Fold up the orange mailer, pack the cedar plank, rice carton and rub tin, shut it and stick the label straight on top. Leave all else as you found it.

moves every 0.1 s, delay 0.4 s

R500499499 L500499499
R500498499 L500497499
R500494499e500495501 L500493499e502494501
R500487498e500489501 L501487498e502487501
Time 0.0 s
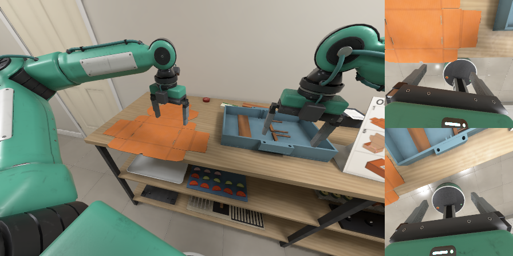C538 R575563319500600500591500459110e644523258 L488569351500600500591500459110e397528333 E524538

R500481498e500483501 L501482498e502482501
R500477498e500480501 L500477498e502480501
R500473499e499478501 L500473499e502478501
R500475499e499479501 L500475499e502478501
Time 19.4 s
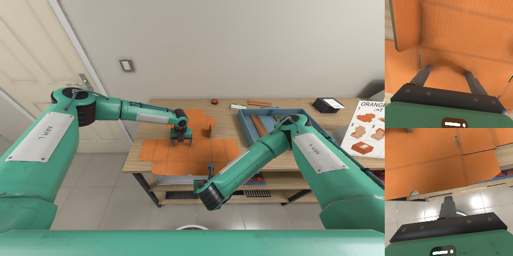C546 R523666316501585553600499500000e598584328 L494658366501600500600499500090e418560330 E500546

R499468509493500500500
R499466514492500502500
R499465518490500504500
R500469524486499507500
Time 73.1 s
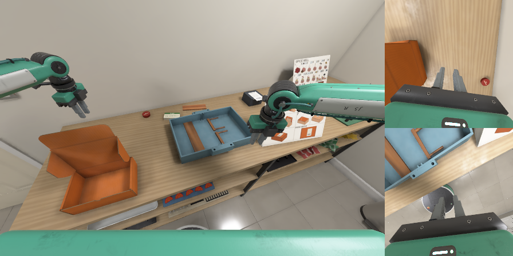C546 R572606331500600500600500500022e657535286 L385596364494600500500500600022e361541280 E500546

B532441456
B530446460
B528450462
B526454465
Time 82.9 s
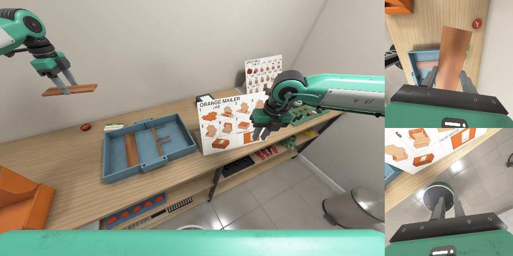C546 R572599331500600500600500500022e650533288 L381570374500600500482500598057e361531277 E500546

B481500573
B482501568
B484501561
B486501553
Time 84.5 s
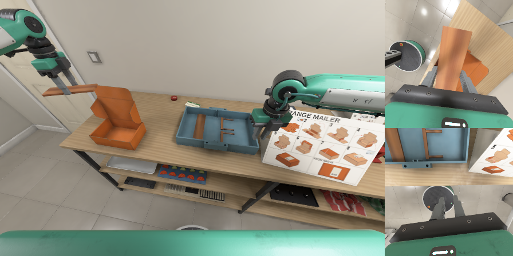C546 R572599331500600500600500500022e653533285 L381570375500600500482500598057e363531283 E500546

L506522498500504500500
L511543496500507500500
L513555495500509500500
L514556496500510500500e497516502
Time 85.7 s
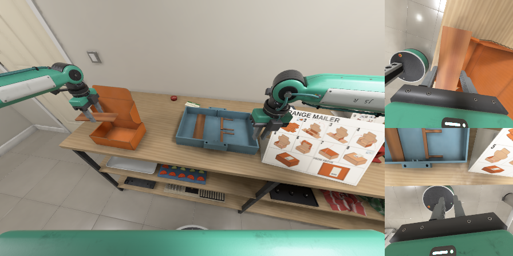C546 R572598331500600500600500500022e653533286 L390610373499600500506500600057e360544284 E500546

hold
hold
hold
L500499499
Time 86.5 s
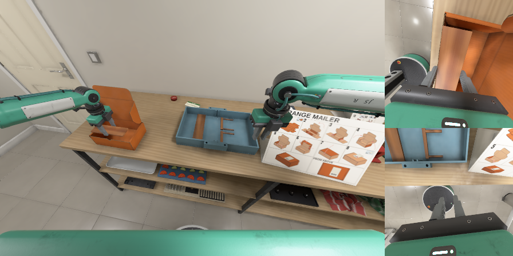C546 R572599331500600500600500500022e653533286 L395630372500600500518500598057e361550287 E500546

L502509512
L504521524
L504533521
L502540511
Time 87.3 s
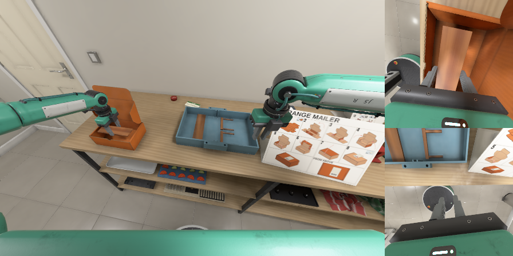C546 R572599331500600500600500500022e652533285 L396644380500600499518501598057e367556296 E500546

L500509499e504506505
L500503498
hold
hold
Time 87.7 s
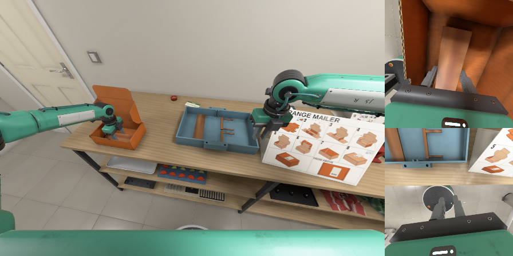C546 R572599331500600500600500500022e653533285 L397658380500600500518500598057e370562299 E500546

R503489480 L500501498500501500518
R505481463
R504485470
R502494487 L500495499
L500478501
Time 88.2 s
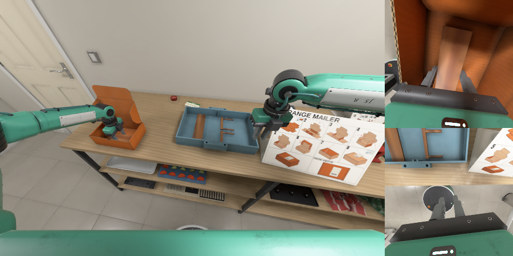C546 R572598331500600500600500500022e654533284 L396658380500600500518500598057e370561299 E500546

L501458500
L500447497
L500447493e493477490
L498455482
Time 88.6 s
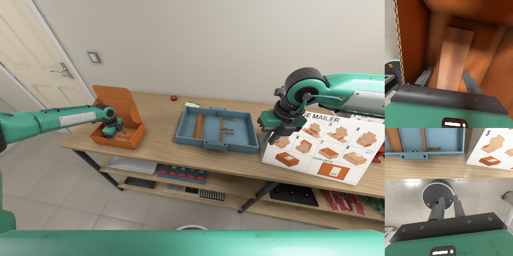C546 R574593321500600500600500500022e656534279 L396657380500600500519500598075e369560299 E500546

L499463470500499500500
L510477456499498500500
L524485446499496499500
R500499499 L532490441499496499500e484498470
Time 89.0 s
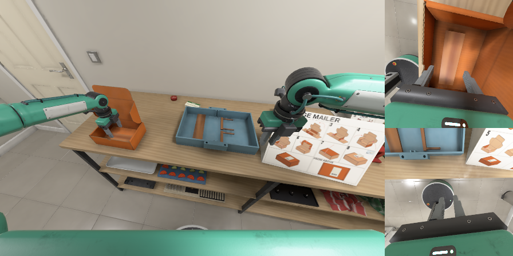C546 R574593321500600500600500500022e656534279 L396636378500600501519499598075e364551292 E500546

L534490441500496500500e487498473
L535490441500495500500e489500475
L531492445499495500500e492501481
L520495464
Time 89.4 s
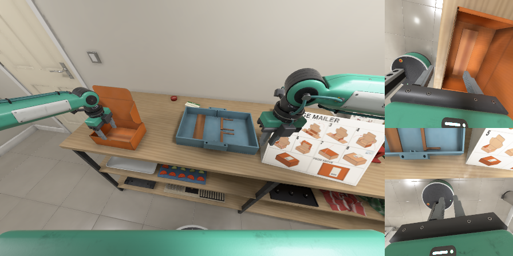C546 R574594321500600500600500500022e657534279 L400627362500600500516500599075e358550281 E500546

L508498486
hold
hold
hold
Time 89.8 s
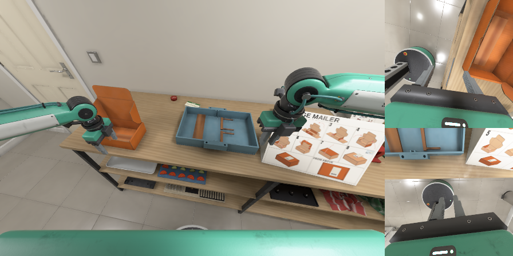C546 R574593321500600500600500500022e656534279 L413623339499600501509499600075e352549269 E500546

hold
R500499498 L501499498
L501499498
R500499499
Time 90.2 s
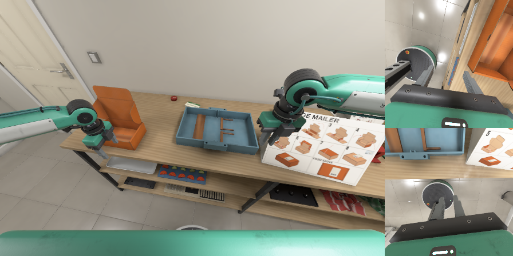C546 R574594321500600500600500500022e656534279 L415623335499600500508500600075e352550268 E500546

R500499499
hold
hold
B502500497
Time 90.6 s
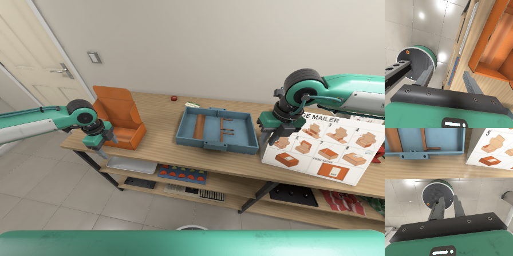C546 R573594321500600500600500500022e656534279 L416623335499600500508500600075e352550268 E500546

B506498487
B512496472
B519494457
R503501501 B525492446
B529490436
B531489430
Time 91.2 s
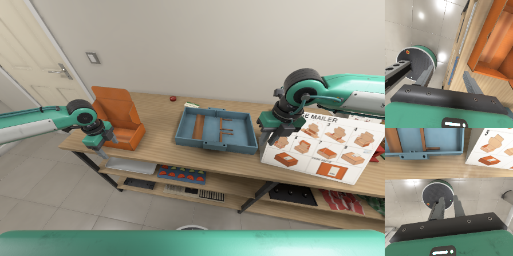C546 R574593322500600500600500500022e658534279 L416623335500600500508500600075e354550272 E500546

B532489427
B532489427
B531489429
B528490437
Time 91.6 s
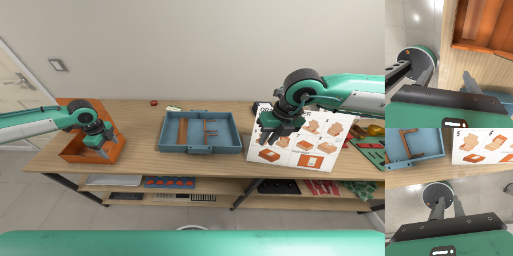C546 R573594322500600500600500500022e659534277 L416624335500600500508500600075e354550274 E500546

B524492446
B518494460
B512497474
B505499489
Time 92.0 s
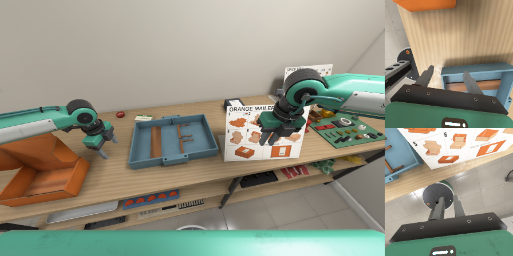C546 R573594321500600500600500500022e658534277 L416623335500600500508500600075e354550273 E500546

hold
hold
hold
hold
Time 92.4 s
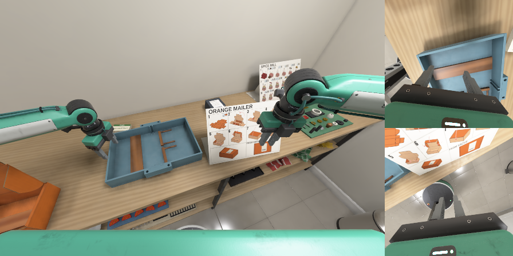C546 R573594321500600500600500500022e656534278 L415623334499600500508500600075e351550267 E500546

L492483518500499500515
L481467535500498500500
L477461544500497500500
L477464546500497500500
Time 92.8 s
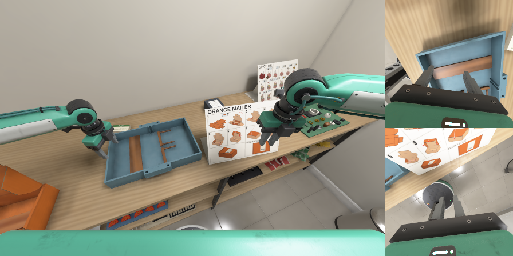C546 R573594321500600500600500500022e656534280 L416623335500600500508500600075e352550269 E500546

L477468549501497500500e514485525
L476474551501496500500e517485529
L476484553500496501500e520490533
L476495554500496501500e524495538
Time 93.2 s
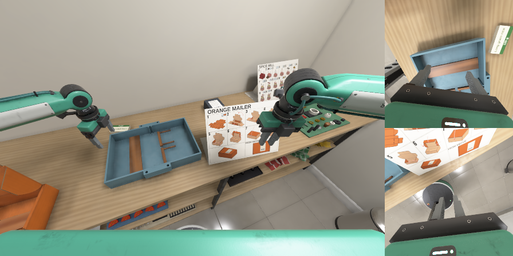C546 R573594321500600500600500500022e656534280 L409613347500600500506500600090e354547272 E500546

L477511554
L479527549
L483540541
L487549533
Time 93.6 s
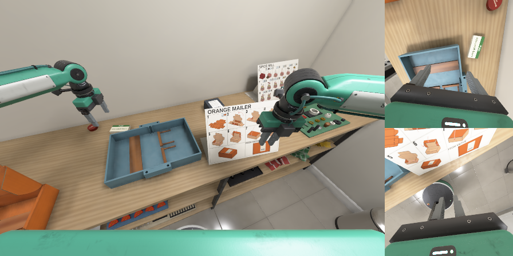C546 R573594321500600500600500500022e656534280 L399602369500600499500501600090e360542283 E500546

L489556526e524526528
L491554520
L495535511
L499514503
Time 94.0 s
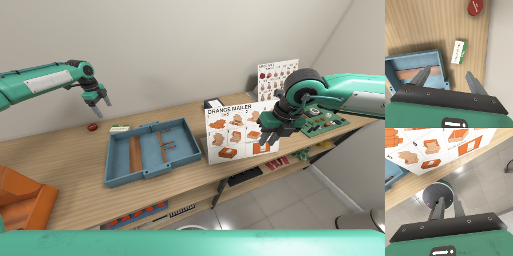C546 R573594321500600500600500500022e656534279 L390614392501600499498501600090e373548302 E500546

hold
L500499497501499501500
hold
hold
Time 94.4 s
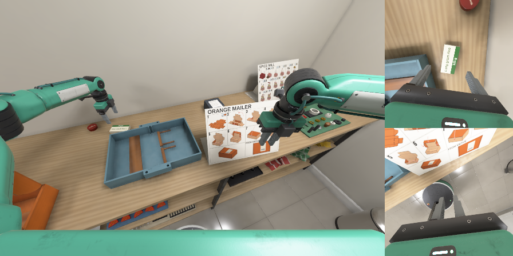C546 R573594321500600500600500500022e656534279 L387632399501600499498501600090e378555308 E500546

hold
hold
L501499499
L501499500
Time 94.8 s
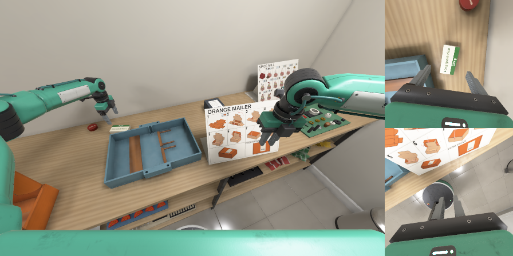C546 R573594321500600500600500500022e656534279 L387632399500600500497500600090e378556308 E500546

hold
hold
hold
L502514498
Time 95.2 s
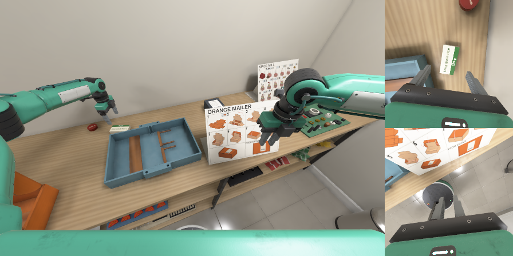C546 R573594321500600500600500500022e656534279 L388633399500600500497500600090e378556308 E500546

L503530498
L503537499
L502536499
L502533499e511518508
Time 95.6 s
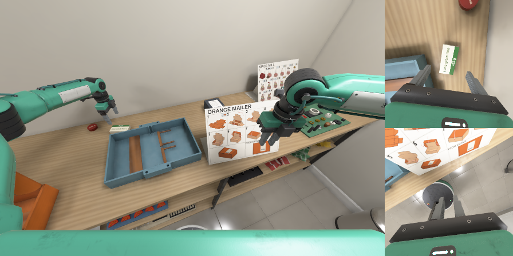C546 R573594321500600500600500500022e656534279 L388633400500600500497500600090e379556308 E500546

L501530498e511515508
L500522498
L500515498
L500506499
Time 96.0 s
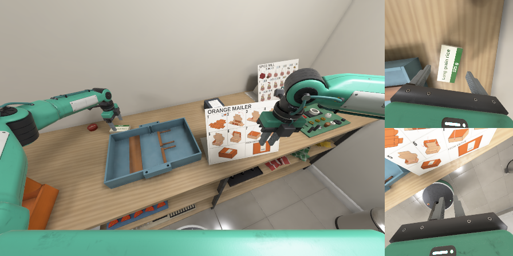C546 R573594321500600500600500500022e656534279 L389651399500600499497501600090e382565310 E500546

L500501499
hold
hold
hold
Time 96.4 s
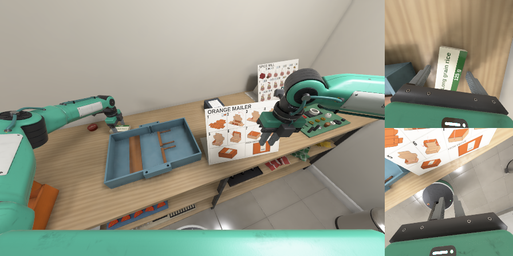C546 R573594321500600500600500500022e656534279 L389658399500600500497500600090e383569311 E500546

L500499499500500500460
L500499499500500500460
L500499499500500500460
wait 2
L501498498
